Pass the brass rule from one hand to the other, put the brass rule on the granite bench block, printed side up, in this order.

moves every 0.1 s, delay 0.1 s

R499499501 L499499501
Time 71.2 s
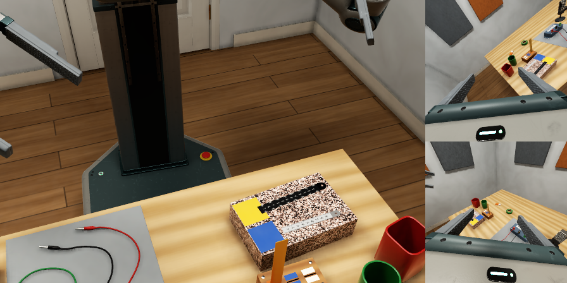C542 R447596373583542463453518413128e356635436 L587602435507547412406533511128e597641538

L496500498
L491501494501499501491
L481504485502497502500
L470508475503495503491
L459511465504493505500e489499445
L452513458504492506491e488494438
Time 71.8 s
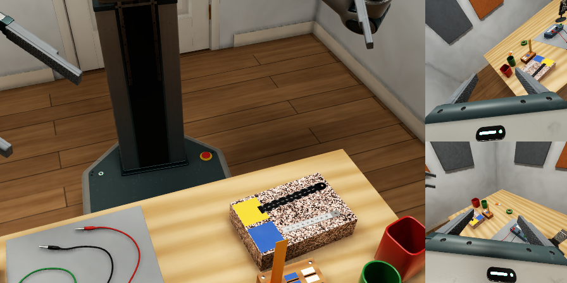C542 R447596373583542463453518413128e356635436 L582603431508548413406532509110e597641532

L448514454505492506500e493484439
L447515453505492506491e497475443
L447516453505492506500e497470443
L448518453505491507491e493469442
L448519452505491507500e489468441
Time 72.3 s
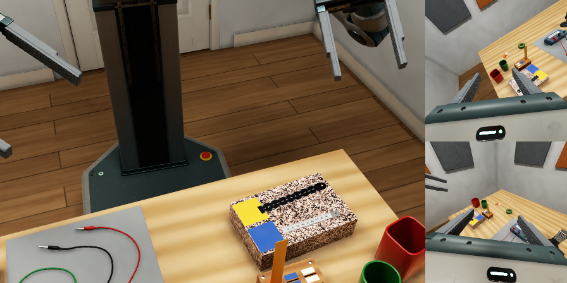C542 R447596372583542463453518413128e356635436 L563609413514555418403523500092e594635509

L450520451506491507491e484468442
L450521451506491508500e481467443
L452523451506491508491e477466445
L453525450506490508500e476465447
L455527449506490508491e473464449
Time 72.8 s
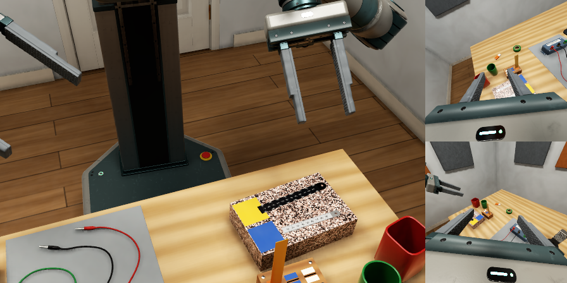C542 R447596372583542463453518414128e356635436 L543618393518563425402514488065e588622485

L458529449507489509500e468470452
L463532449507489509500e464474455
L470534452507489509500e462486462
L479534457506490509500e464495470
L488530468505492507500e471503480
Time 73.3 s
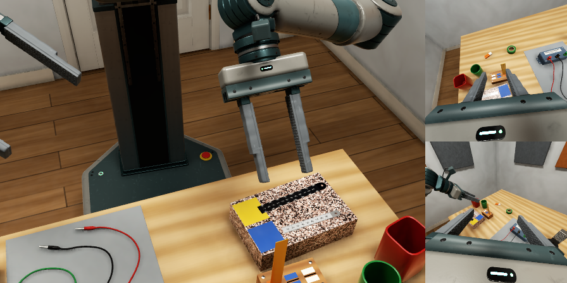C542 R447596372583542463453518414128e356635436 L527630373522572434404506474056e575610466

L495523478504494506500
L500515488
hold
hold
hold
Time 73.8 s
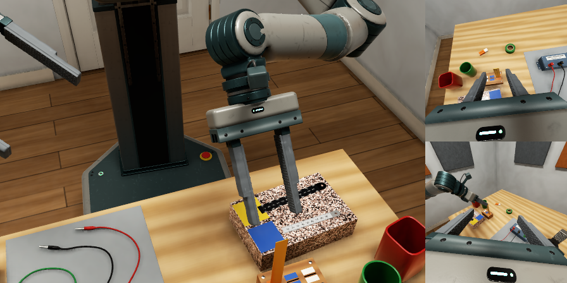C542 R446596372583542463453518413128e356635436 L524639363522577440406501466056e567611461

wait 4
L501498502
hold
hold
hold
L501500501500500500496
L502504498
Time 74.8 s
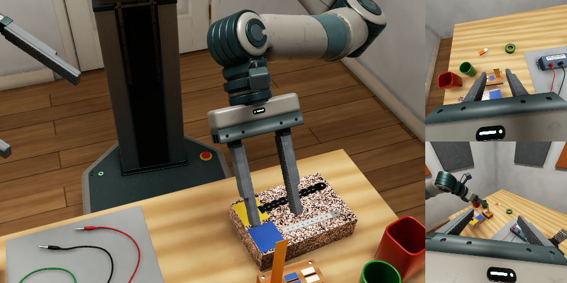C542 R447596372583542464453518413128e356635436 L524639363522577440406500467056e568611461

L503510493500500500493
L505518486
L506524481499500501493
L507525480
L506522483499500500494
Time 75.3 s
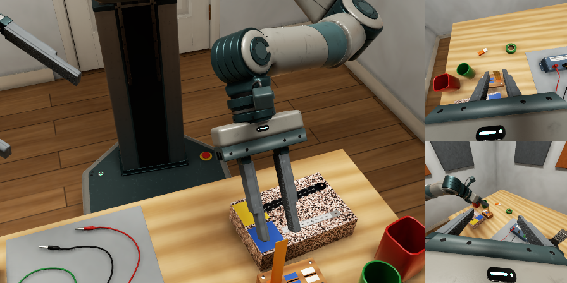C542 R446596372583542463453518413128e356635436 L526645358521577440406500466039e566613461

L505516488
L503511492
hold
L501502499
hold
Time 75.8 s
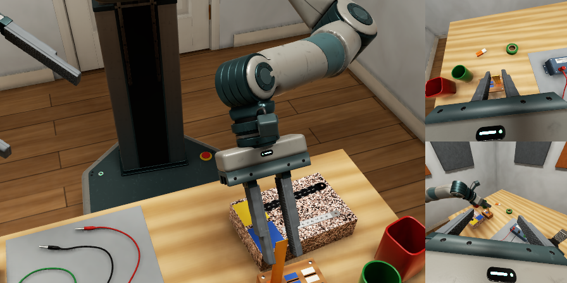C542 R446596372583542463453518413128e356635436 L527651354522577440406500466033e564615461

L501499501500500501468
L501499501
hold
hold
hold
hold
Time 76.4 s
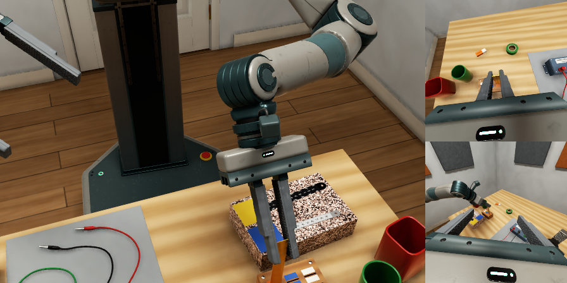C542 R446596372583542463453518413128e356635436 L527651354521577440406499466019e564615461

L500494501
L500487502
L500476502
L501468503
L501464508501496505500
R501499502 L501465513503492510500
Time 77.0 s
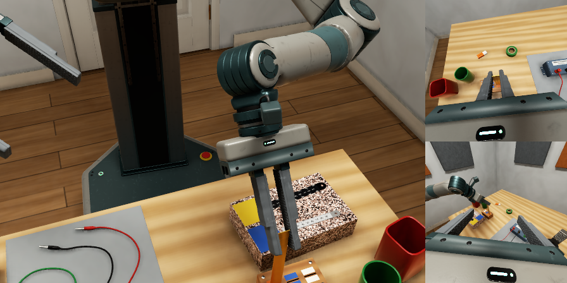C542 R447596372583542464453518413128e356635436 L527644354521577440406499466019e565613460

R505500503499499501500 L501472518505488515500
R510503504499497501492 L502481520506486518500
R519506506497494502500 L502488521506485519500
R527510508496492504486 L502492522506485520500
R535513510495489505500 L502495522506485520500
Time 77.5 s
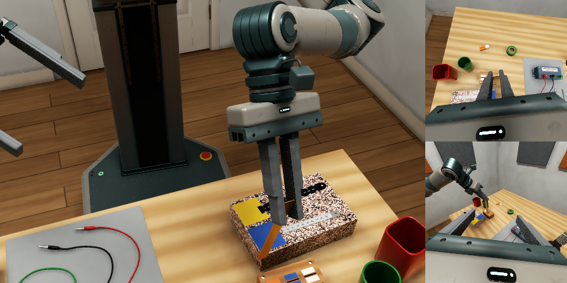C542 R450598373584542466456516411112e357635435 L528635361513584448415483451019e566609459

R539515511495488506492 L502496522506485520500
R540516512495487506500 L501498522506484520500
R541517512494487506493 L501498521506484520500
R540517512494487506500e528501492 L501499521506484520500
R540517512494487506492e529501492 L501500521506485520500
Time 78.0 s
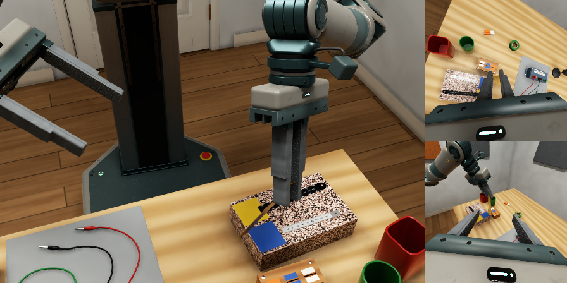C542 R465604377585547477471506405097e365635432 L528634369499590456435466432019e568612462

R539517512494487506500 L501500521506485520500
R539518512494486506492 L501501521506485520500
R538517512494486506500 L500501521507485520500
R537517512494487506492 L500502521507485520500e513509515
R536518512495487506500 L500502520506485520500e515508516
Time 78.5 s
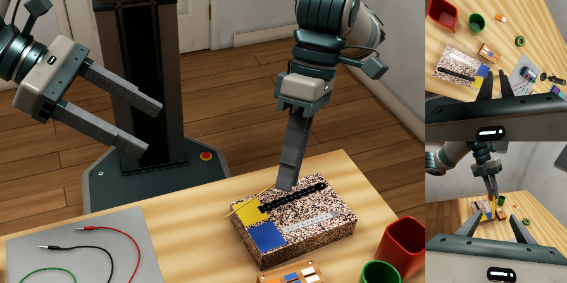C542 R481611381584553489489496401073e376634429 L529635376483591462461458418019e571618467

R536518511495487506492 L501502520506485520500
R535518511494487506500 L500502520506485520500
R534518510494487506493 L500503520506484520500
R533518511494487506500 L500504520506484520500
R532518510494487506492 L500505519506485520500
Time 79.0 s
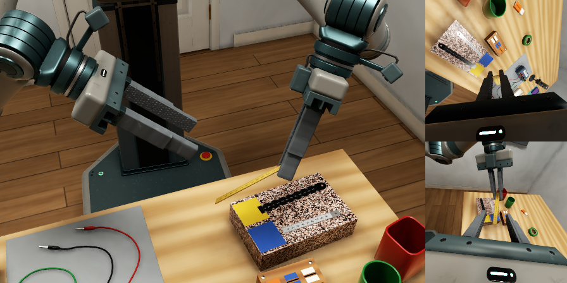C542 R495619385581559499508489401058e386632426 L529636384466587463491458409019e576624474

R531518510494487506500e531493495 L501505519506485520500
R530518509494487506500 L500505519506485520500
R528518509494487506500 L500506519506485520500
R526518509494487505500 L500506518506485520500
R521517507495488505500 L501506516506487518500
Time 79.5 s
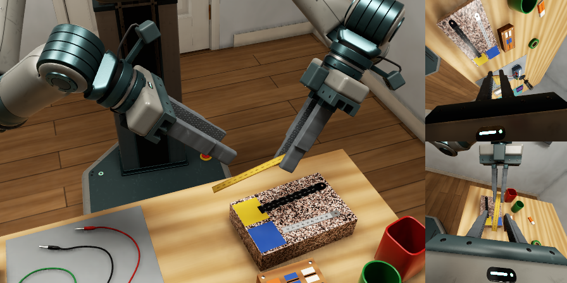C542 R507627389575566509527482405050e398629424 L529639391451578461521468408019e578634484

R517515507496490504500 L500505514505489515500
R511511505497493503500 L500504511504492511500
R507507504497495502500 L499503508502494508500
hold
hold
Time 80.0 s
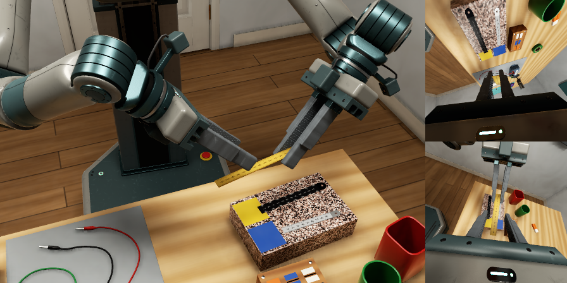C542 R514632391570570514539479410050e404627423 L530641396443571459538479410019e579641492

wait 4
R498498501 L498499501
L497499501
hold
R498498502
hold
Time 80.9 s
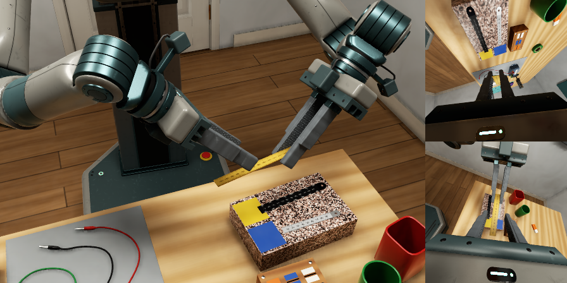C542 R514632391570570514539479410050e405626423 L529641396443570458539479410019e578642493

hold
hold
hold
R501502501500500500496
R504505502
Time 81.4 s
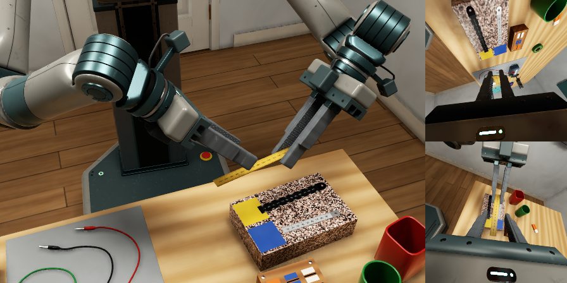C542 R513632391570570514539479410049e405626423 L529641396442570458539479410019e578642493

R509509504500500500496
R512512505
R513512505500500500496
R512511504
R509507503500500500496
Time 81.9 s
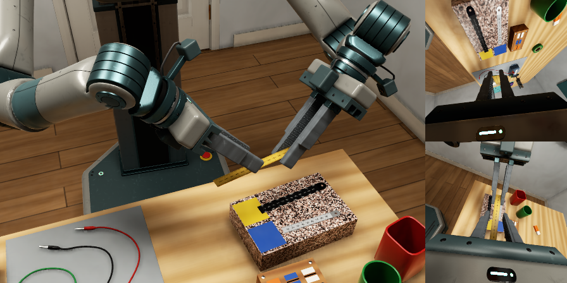C542 R518636392570570514539479410038e407628424 L529641396443570458539479410019e578642493

R505505502
R502502502500500500496
hold
hold
R499499501500500500496
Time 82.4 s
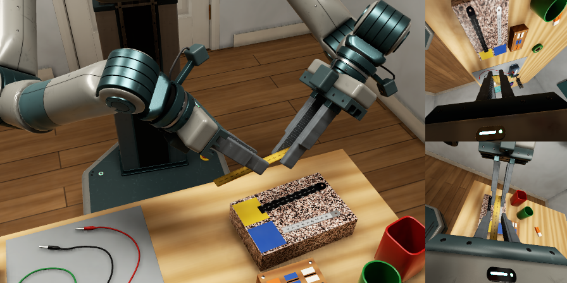C542 R520638392569571514539479410030e409628424 L529641396442570458539479410019e578642493

hold
R499499501500500500496
hold
R498499501499500500496
hold
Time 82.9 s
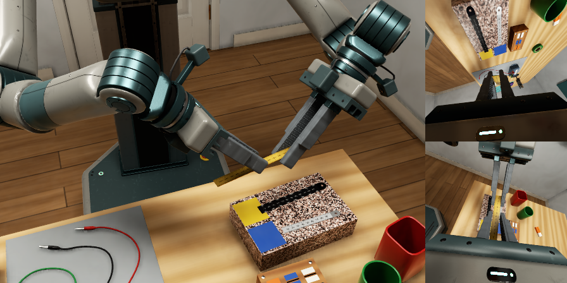C542 R520638392569571514539479410019e409628424 L529641396442570458539479410019e578642493

R498499501500500499496
hold
L499498500
R499499501500500500500
hold
R499499501
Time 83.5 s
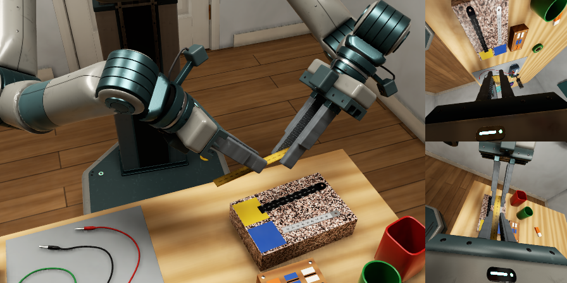C542 R520638392570570514539479410019e408629424 L529641396442570459539479410019e578642493

hold
hold
L499498501500499500521
hold
L499499501
hold
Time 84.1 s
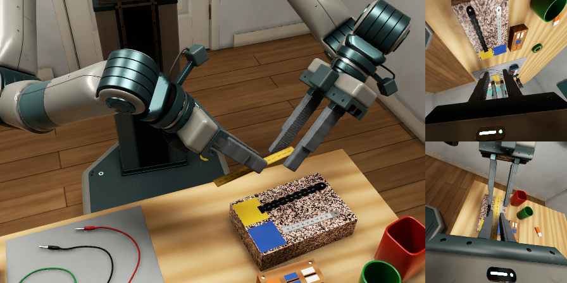C542 R520638392570570514539479410019e409629424 L529641396443570458540479411040e578642493

L500498502500500500530
L503494505
R502501501 L511488510500500500531
R507504502501500502500 L520481516
R518512504503500504500 L529477522500500500529
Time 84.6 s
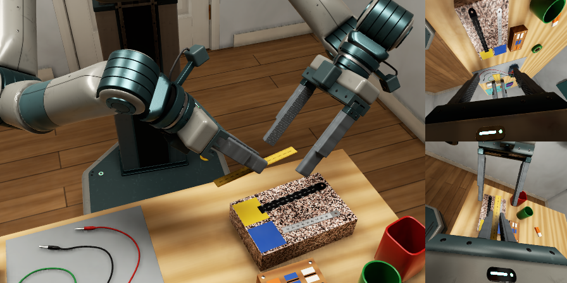C542 R520639392570570514539479410019e409629424 L531639397443570458540479411100e579642494

R531521505506500507500e539491503 L536476528e522488517
R543532507508500509500e552488506 L541478531e523489521
R549540508509501510500e561485510 L543481533e523489524
R546545508508501509500 L542484532
R538544507507501508500 L537486529
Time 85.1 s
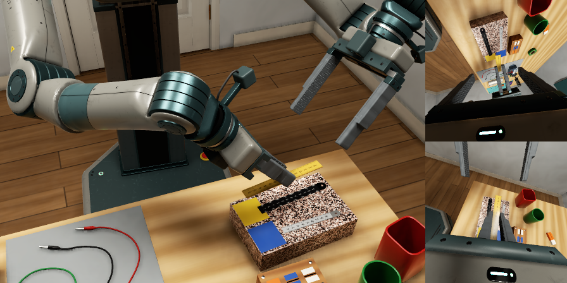C542 R534650394562575522541492409019e423625426 L547631408443570458540479411128e588637501

R526539505 L529489524
R515530503502501503500 L520492517
R506520501 L512495511
hold
hold
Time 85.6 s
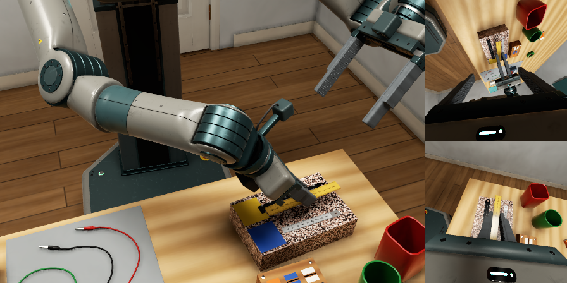C542 R544663395558578525541499409019e437622430 L557628416443570458540479411128e595634509

hold
hold
hold
R499501501501499500500
R499505501
R499509500
